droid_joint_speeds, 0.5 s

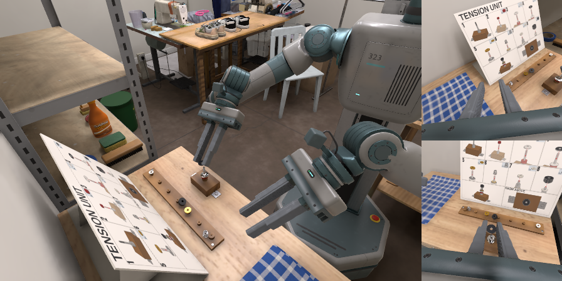R joints 32 47 -13 131 -140 92 42, 640 -349 113, 77 6 -64, -2 -99 -11, 23. L joints 72 11 -60 92 -133 69 28, 762 -123 161, 58 -53 -62, -67 -74 0, 37. Torso joints 635. Base. Camera 1024 -2 600, -60 -49 -63, -60 80 -4

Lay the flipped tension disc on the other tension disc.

[-0.07, 0.01, 0.01, 0.01, -0.03, -0.04, 0.00, 0.89, 0.00, 0.00, 0.00, 0.00, 0.00, 0.00, 0.00, 0.71, 0.000, 0.000, 0.000, 0.000]
